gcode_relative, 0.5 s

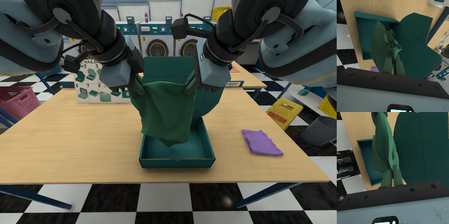R 479 -59 346, 41 30 -86, 90 1 43, 7. L 481 78 343, 42 -22 -88, 90 0 43, 7. Base. Head 0 42. Camera 191 -1 513, 74 0 -67, 0 -100 0

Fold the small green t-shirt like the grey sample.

T1 G91 G1 X0.0 Y0.0 Z0.0 A0.0 B0.0 C0.0 S6.3
T2 G91 G1 X0.0 Y0.0 Z0.0 A0.0 B0.0 C0.0 S4.1
M100 (base) -5.4 57.8 0.1
